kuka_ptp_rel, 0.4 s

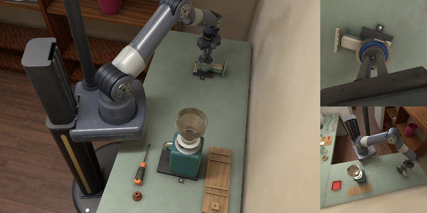R joints -42 67 54 0 59 -66, 505 396 104, 0 -1 -100, -95 -31 1, 16. Torso joints 584. Base. Camera 179 -751 1164, 5 61 -79, 100 -6 1

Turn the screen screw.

PTP_REL {A1 0.09, A2 0.21, A3 -0.41, A4 0.10, A5 0.49, A6 -47.76}
